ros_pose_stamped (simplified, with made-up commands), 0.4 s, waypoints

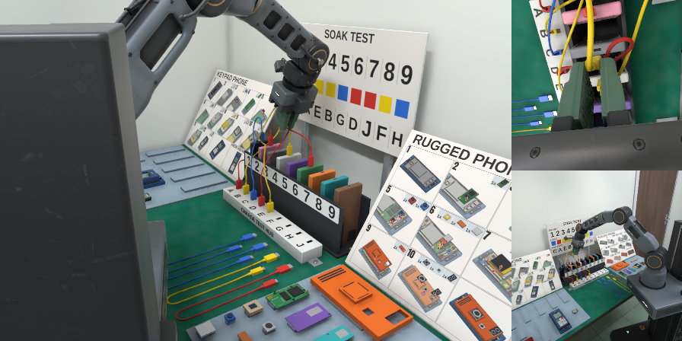R 473 -393 1027, 36 14 -92, 37 -93 0, 11. Base. Camera -461 -154 1307, 90 -16 -39, -18 -98 0
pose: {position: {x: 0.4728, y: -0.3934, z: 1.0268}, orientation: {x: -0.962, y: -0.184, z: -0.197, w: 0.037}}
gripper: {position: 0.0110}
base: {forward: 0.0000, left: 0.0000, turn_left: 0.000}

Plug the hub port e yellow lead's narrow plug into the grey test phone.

pose: {position: {x: 0.4737, y: -0.3911, z: 0.9902}, orientation: {x: -0.963, y: -0.183, z: -0.195, w: 0.036}}
gripper: {position: 0.0001}
base: {forward: 0.0001, left: 0.0000, turn_left: 0.000}
